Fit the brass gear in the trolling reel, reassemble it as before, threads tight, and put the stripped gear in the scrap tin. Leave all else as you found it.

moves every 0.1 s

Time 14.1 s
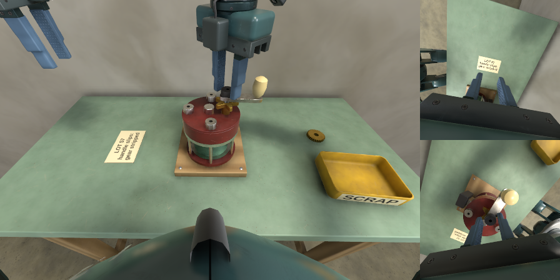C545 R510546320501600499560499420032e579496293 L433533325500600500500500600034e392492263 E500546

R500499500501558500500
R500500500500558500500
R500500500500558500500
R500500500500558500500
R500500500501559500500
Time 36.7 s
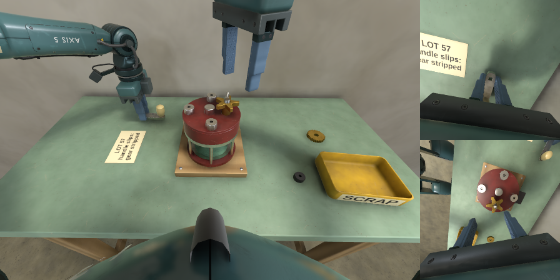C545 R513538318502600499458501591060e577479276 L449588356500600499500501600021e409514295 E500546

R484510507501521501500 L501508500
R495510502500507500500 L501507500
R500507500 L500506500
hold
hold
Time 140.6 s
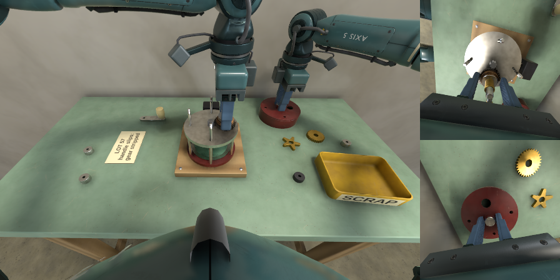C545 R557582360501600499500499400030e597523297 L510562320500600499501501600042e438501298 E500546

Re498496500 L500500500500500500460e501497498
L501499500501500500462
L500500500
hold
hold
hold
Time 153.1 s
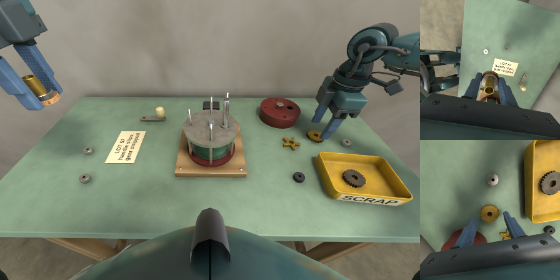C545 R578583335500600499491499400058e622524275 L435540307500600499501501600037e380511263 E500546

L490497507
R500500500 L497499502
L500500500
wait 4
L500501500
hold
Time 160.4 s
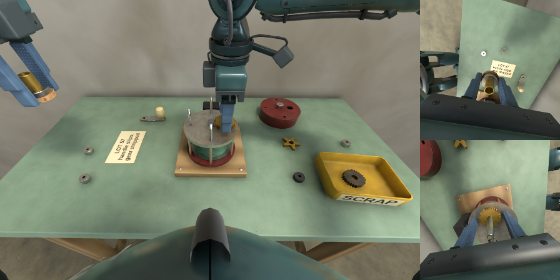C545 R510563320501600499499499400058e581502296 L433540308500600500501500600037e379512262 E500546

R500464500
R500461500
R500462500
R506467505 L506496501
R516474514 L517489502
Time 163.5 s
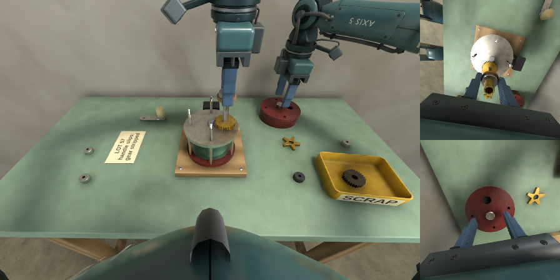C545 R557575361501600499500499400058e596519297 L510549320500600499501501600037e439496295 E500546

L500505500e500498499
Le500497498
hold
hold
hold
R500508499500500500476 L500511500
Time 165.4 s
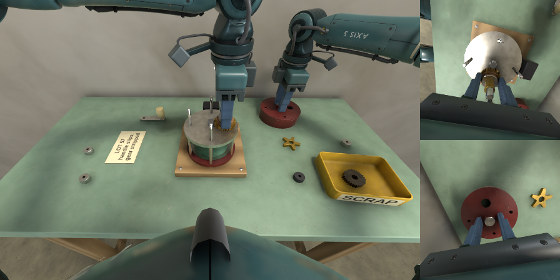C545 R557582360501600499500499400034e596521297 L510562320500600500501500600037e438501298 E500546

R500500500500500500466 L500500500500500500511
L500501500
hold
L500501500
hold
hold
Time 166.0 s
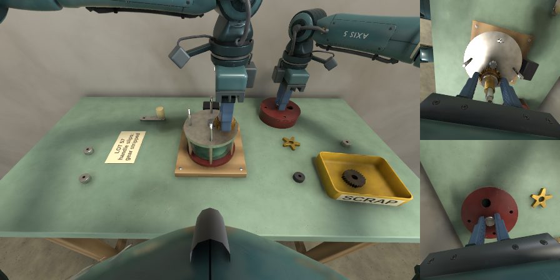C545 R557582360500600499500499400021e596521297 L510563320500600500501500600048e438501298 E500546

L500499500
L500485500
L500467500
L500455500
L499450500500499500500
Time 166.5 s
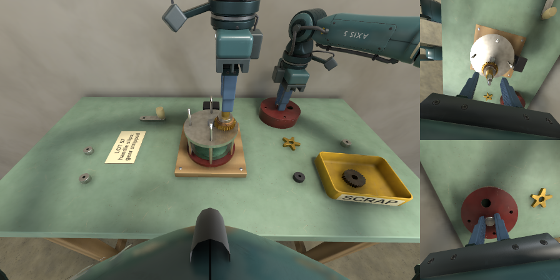C545 R557582360500600499500499400021e596521297 L510550320500600500501500600048e439497296 E500546

R500495500 L487456500500495500500
R500488500 L471467500500490501500
R498472499 L454479501500484500500e464489485
R496455498 L443489501500480500500e453493482
R491445494 L438496500500477500500e450499481
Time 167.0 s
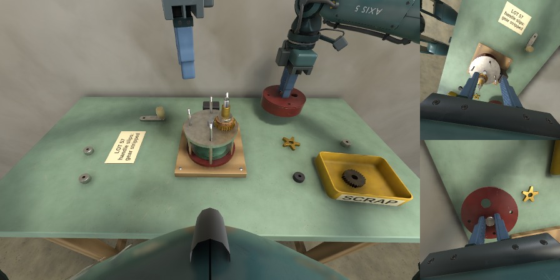C545 R556570360500600499500499400021e595516296 L491534321500600500478500598048e424491288 E500546

R486443490 L438501500500477500500e451504480
R480446486 L438507500500477501500e452508479
R475450482 L439511500500477501500e456512478
R469455478 L440515501499477500500e458515477
R464461474 L441519501500477500500
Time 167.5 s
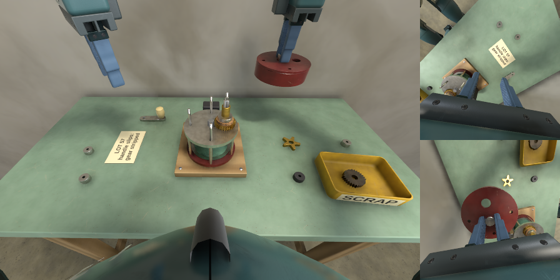C545 R542539350501600499499499400021e588503293 L454539321501600500434501576048e398496275 E500546

R459467471 L443525501500476501500
R457473469 L446530500500476501500
R455480467 L451536500500477500500
R453485466 L456543501500477500500
R452491466e476485496 L464549501500477501500e481524484
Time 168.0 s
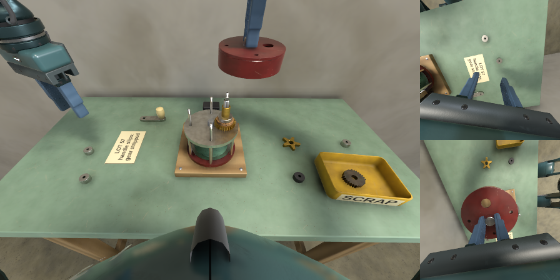C545 R517527332501600499499499400021e578494292 L427560321500600500408500539048e380511264 E500546

R453497466500501500500 L473553500500478501500e486521488
R461505471 L483550500500481500500
R470512478 L491544500500485500500e493521499
R483514488 L497531500500491500500e496516501
R495513496 L499516500
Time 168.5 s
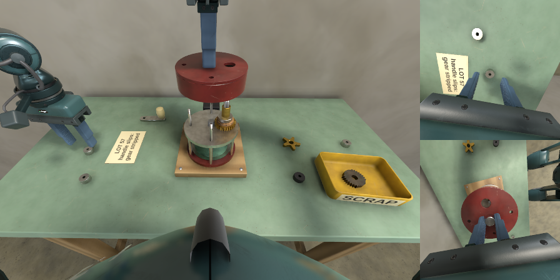C545 R501532320501600500498500400021e569490291 L420582321500600500401500512048e375522261 E500546

R500509500 L500506500
hold
hold
hold
R501509501
R501520501
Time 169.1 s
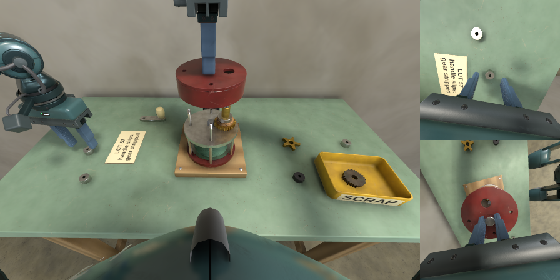C545 R501535320501600499498500400021e569492292 L420583321500600500401500512048e375522261 E500546

R500525500
R500524500
R500523500
R500522500
R500517500
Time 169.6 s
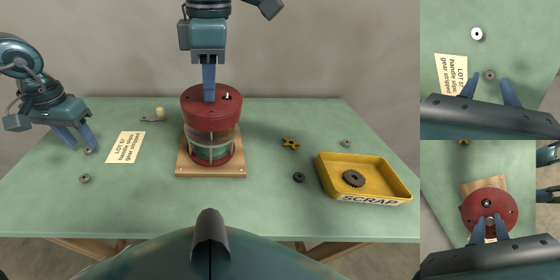C545 R501549320501600499498499400021e572497295 L420583321500600500401500513048e375522260 E500546

R500510500
R500504500
hold
hold
R500503500
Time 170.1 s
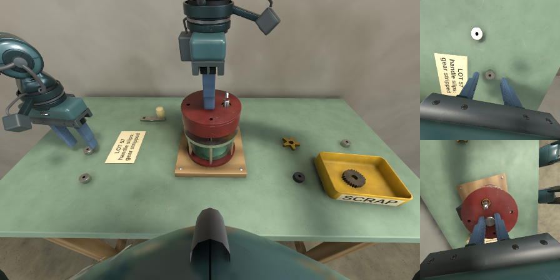C545 R501552320501600499499499400021e572498296 L420583321500600500401500513048e375522261 E500546

R500506500
hold
hold
hold
R500507500e501500500 L500509500500500500482
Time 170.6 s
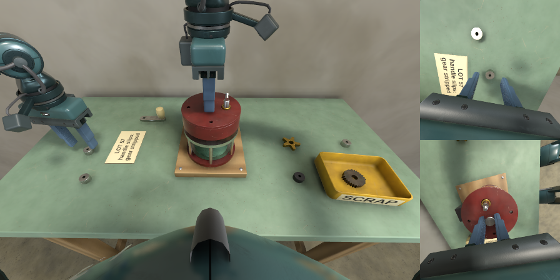C545 R501554320501600499499499400021e572498296 L420583321500600500401500513048e375522261 E500546

R500513500e501502501 L501517501
R500509500e501502501 L500516500
L500511500
hold
hold
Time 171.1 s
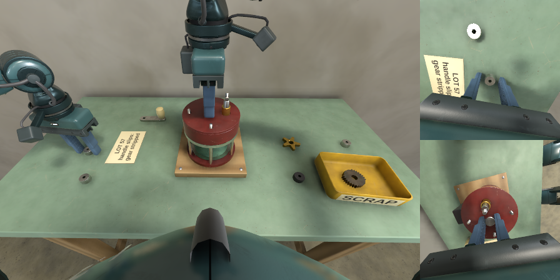C545 R501557320501600499498499400021e572499296 L420590321500600500401500513034e375524262 E500546

L500500500
hold
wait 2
R500501500500500500513 L500500500500500500470
hold
hold
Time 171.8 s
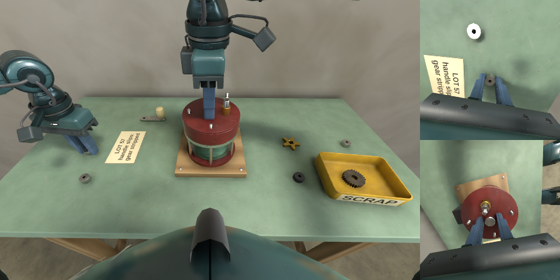C545 R501557320501600499499499400034e572499296 L420590321500600500401500513022e375524261 E500546

hold
hold
hold
R500492500
R500479500
R508468501
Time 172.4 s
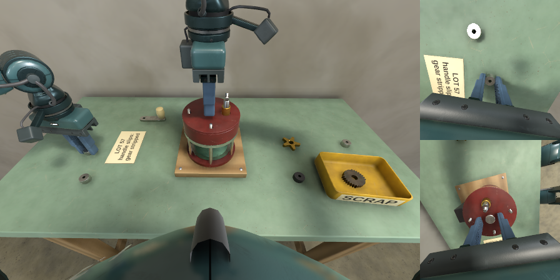C545 R501554320501600499499499400034e572498296 L420590321500600500401500513022e375524261 E500546

R524460502500502500500
R541464504500505500500 L500497500
R554474504500507500500e540495481 L501491500
R562485505500507500500e546501479 L503477500500495500500
R565493505500507500500e546507480 L506458500500487500500
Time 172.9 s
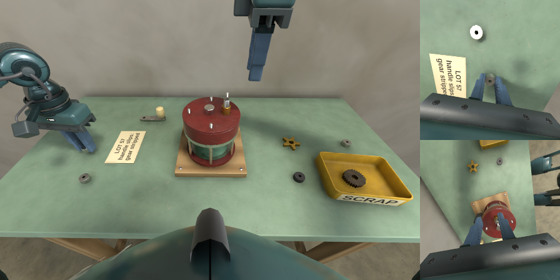C545 R525536322500600500489500401034e590494287 L421585321500600500400500509022e375522261 E500546

R565500505499508500500e544512480 L514446500500478500500
R565505505499508499500e541515479 L524444500500470500500
R564510505500507499500e538518478 L535448500499465501500
R563514506500507500500e536521478 L545455499499464500500
R562521506500508499500e533523478 L552463499500463500500
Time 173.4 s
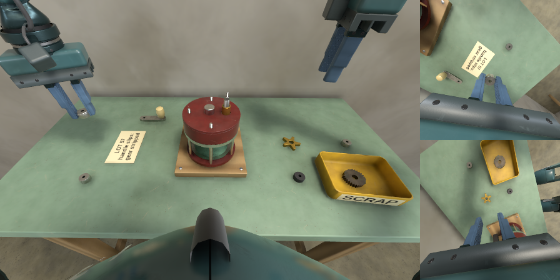C545 R560540325500600499475499403034e613504275 L436556321500600500411500455022e384507267 E500546

R559527505500508499500e529524479 L557470499500463500500
R555533505500508500500e526526480 L560477500500463499500
R551540504500508500500e522526481 L562484500500463499500
R543547503500507499500 L563491500500463500500
R534553503500507499500 L564496499500463500500
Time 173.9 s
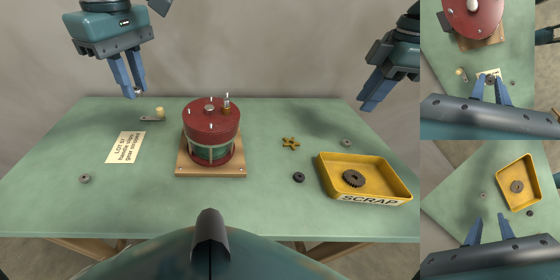C545 R589560328500600499461499408034e626518264 L469545321499600500461499408022e408490278 E500546

R523554503500507500500 L558504499500467499500
R513550501500506500500 L546512500501474499500
R505536500 L528516500500483499500
R501520500 L511515500500492499500
R500509500 L502511500
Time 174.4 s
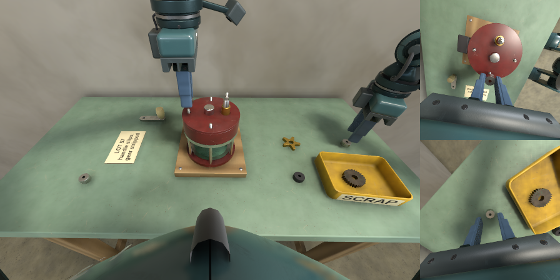C545 R596583328500600498454499411034e630527261 L490551320500600500502500400022e425485283 E500546

R500503500
hold
hold
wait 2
L499500501
hold
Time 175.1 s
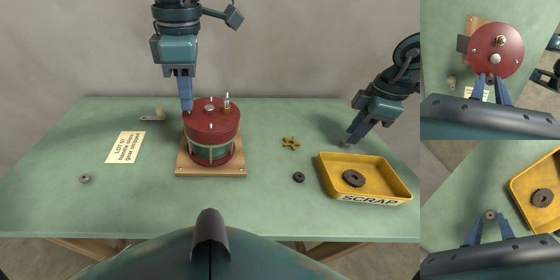C545 R596583328500600498454499411034e630527261 L490552320500600500502500400022e425486284 E500546

hold
hold
L501504500e503498499
L501508500
hold
L500502500
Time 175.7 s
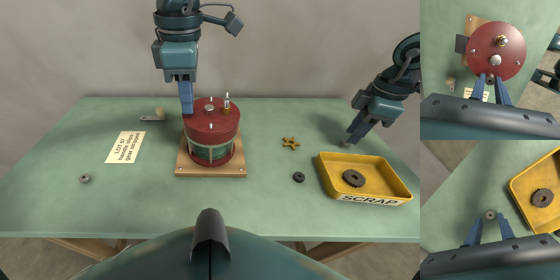C545 R596583328500600498454499411034e630527261 L490554320500600500502500400022e426486284 E500546

hold
hold
R500509499500501500496 L500502500
R499518499e501500498 L500504500500504500500
R499517499e500500500 L500503500500525500500
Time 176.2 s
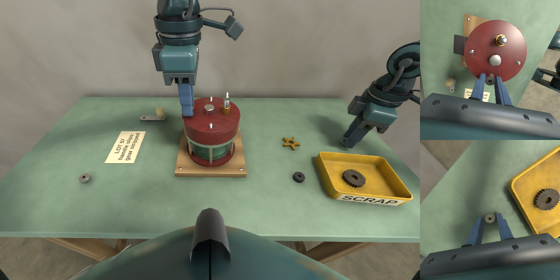C545 R596588328500600499453499412030e630527261 L490555320500600500494500400022e426486284 E500546

R499510500 L500501501500547500500
R500506500 L500501501500556500500
L500501501500558500500
L500501501500558500500
L500501501500558500500
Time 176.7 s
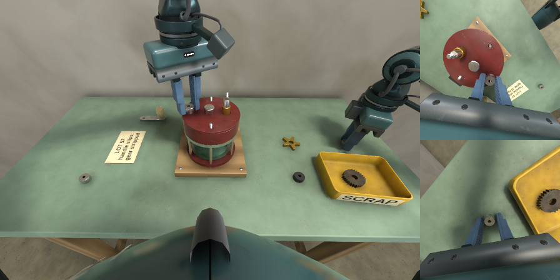C545 R596590328500600499453499412030e630528262 L490555320500600500410500457022e422495290 E500546

L500501501500559500500e496513508
L500501501500559500500
L500501501500558500500
L500501501500558500500
L501501500500559500500
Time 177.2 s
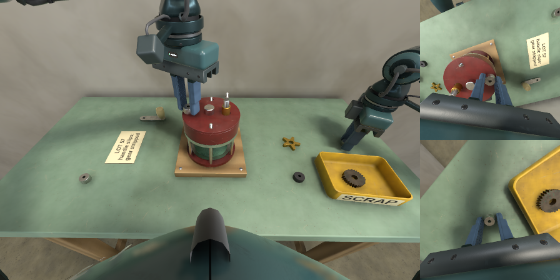C545 R596590328500600499453499412030e630528262 L491555320500600500415500553022e420503295 E500546

L501501500500559500500e497511505
L501501500500558500500
L500501500500558500500
L500501500500559499500
L500501500500559500500
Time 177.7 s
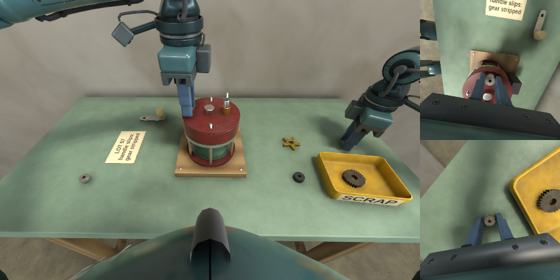C545 R596590328500600499453499412030e630528262 L491555320500600500521500598022e419510298 E500546

L500501500500558500500e501509504
L500501500500558500500
L500501500500559500500
L500501500500559500500
L500501500500558500500
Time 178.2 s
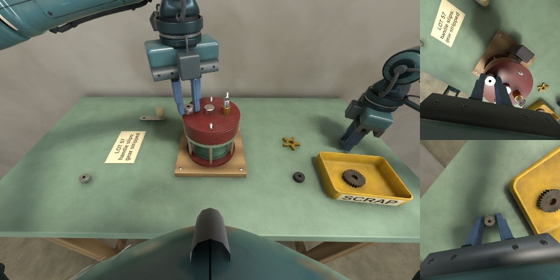C545 R596590328500600499453499412030e630528262 L491555320500600500597500525022e420516301 E500546

L500500500500558500500e499498499
L500500500500559500500
L500500500500559500500e500503501
L500500500500558500500
L500500500500554500500
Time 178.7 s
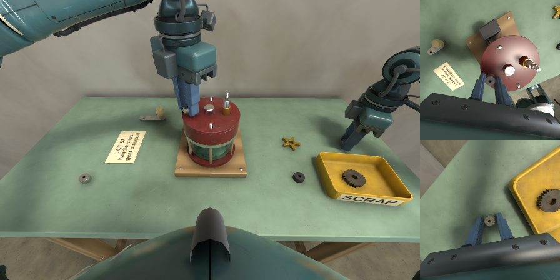C545 R596590328500600499453499412030e630528262 L490555320500600500566500425022e420518301 E500546

L500500500500534500500
L500500500500512500500
hold
hold
R500500500500500500470 L500500500500475500510
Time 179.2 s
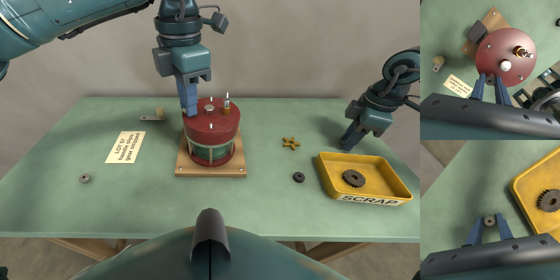C545 R596590328500600499453499412030e630528262 L490555320500600500553500415023e420520302 E500546

L500500500500451500508e499490497
L500500501500442500500
L500500501500442500500
L500500500500442500500e499488495
L500500500500441500500
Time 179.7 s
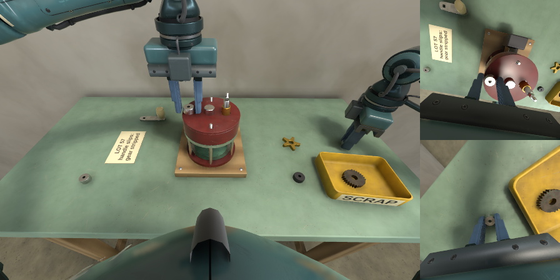C545 R596590328500600499453499412020e630528262 L490555320500600500600500509030e419514300 E500546

L500500500500441500500
R500499501 L500500500500442500500
R500494500 L500500500500442500500e500488495
R500487500501498500500 L500500500500441500500
R499477500501487500500 L500499500500442499500
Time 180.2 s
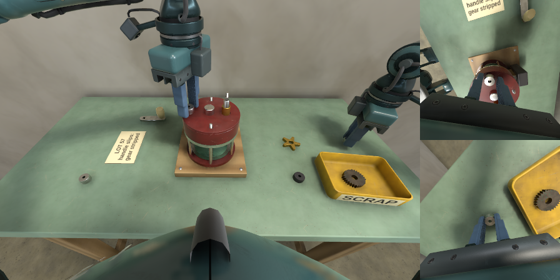C545 R596586328500600499457500410020e630527261 L491555320500600500536500593030e419508297 E500546

R499468500500475500500 L500500500500442500500e500487493
R498462500499462500500 L500500500500441500500
R496459500499452500500 L501499500500442500500
R494458500500448500500 L500500500500442500500
R492459499500447500500e494485505 L500500500500442500500e503484492
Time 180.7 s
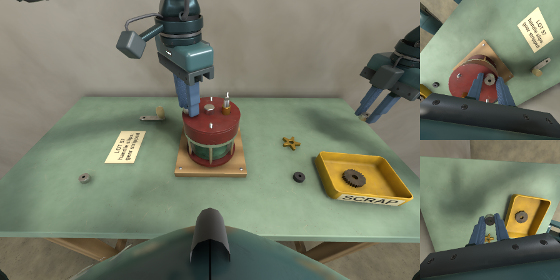C545 R594564328500600499536499407020e628523262 L490555320500600499433500574030e420501294 E500546

R489459499500447500500e493483506 L500500499500441500500
R486460499500447500500e492486508 L500500499500441500500
R482463498500447500500e490486510 L500500500500442500500
R478466498500447500500e489485511 L500500501500442500500
R474472497500447500500e488486512 L500500500500442500500
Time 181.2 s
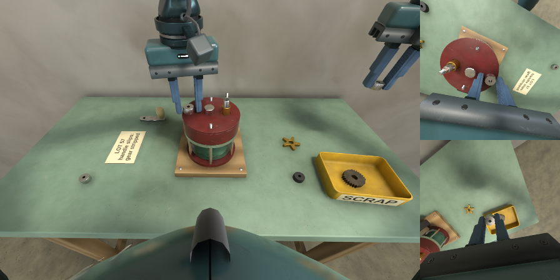C545 R584544327500600499598500481020e624514267 L491556320500600500404500472030e422493289 E500546

R472480497500449500500 L500500500500442500500
R477489498500458500500 L500500500500442500500
R483496498500469500500 L500499500500442500500
R491500499500482500500 L501500500500441500500e513482486
L500500500500445500500
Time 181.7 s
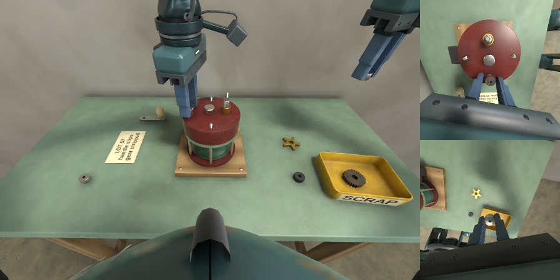C545 R575540326501600499592500540020e619511272 L491556320500600500482500402030e428484282 E500546

L500499500500466500500
R500500500
hold
hold
L500500500500525500470
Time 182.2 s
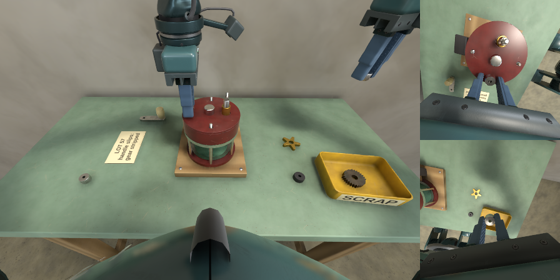C545 R575540326500600499592500540020e619511272 L491555320500600500501500400030e430481280 E500546

L500501500500549500500
L499501500500557500500
L500501501500558500500
L500501501500559500500
L500501501500559500500e493514510
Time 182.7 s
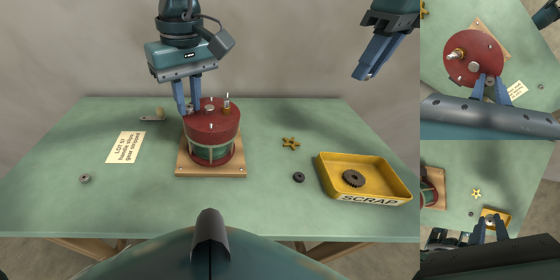C545 R575540326500600499592500539020e619511272 L491555320500600499415500447022e424491288 E500546

L500501501500559500500
L500501501501558500500
L500501501501558500500
L500501501500559500500
L500501501500559500500e497514508
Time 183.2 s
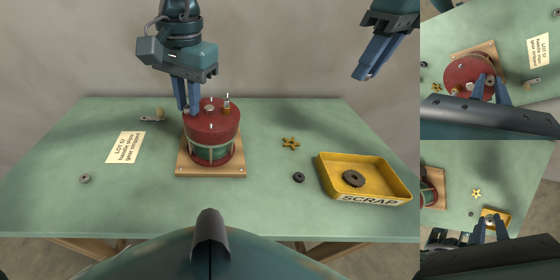C545 R575540326500600499592500539020e619511272 L490555320500600500422500562022e420499293 E500546

L501501501500558500500
L501501501500558500500
L501501501500559499500e498513506
L501501501500559499500
L501501500500558500500
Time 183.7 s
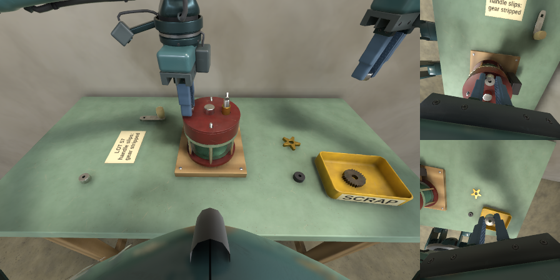C545 R575540326500600499592500539020e619511272 L490555320500600500521500598022e419506296 E500546

L501501500500558500500
L501501500500559500500e500511505
L501501500500559500500
L501501500500558500500
L500501500500558500500
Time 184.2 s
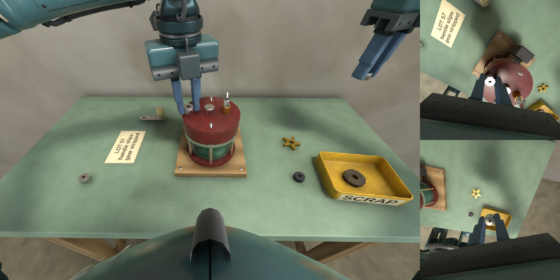C545 R575540326500600499592500539020e619511272 L490555320500600500597500525022e419513299 E500546

L500501500500559500500e501509504
L500501499500559500500
L500501499500558500500
L500501500499558501500
L500501500500555501500e502507503
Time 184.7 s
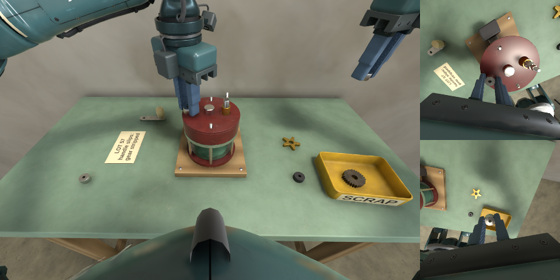C545 R575540326500600499592500539020e619511272 L491555320500600500566500424022e420519302 E500546

L499501500500534500500
L499501500500512500500
hold
hold
L500500500500500500500
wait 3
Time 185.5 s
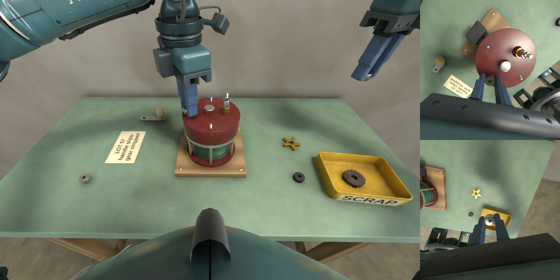C545 R575540326500600499592500539020e619512272 L491556320500600500548500412022e420520302 E500546

L499501500500474500510
L499501500500450500508
L500501500500442500500
L500500500500442500500e499488496
L500500500500441500500
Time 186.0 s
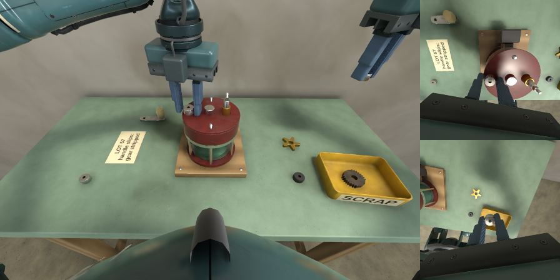C545 R575540326500600499592500539020e619512272 L490556320500600500599500486030e420516301 E500546

L500499500500441500500
L500500500500442500500
L500500500500442499500e499488495
L500500500500442499500
L500499500500442500500
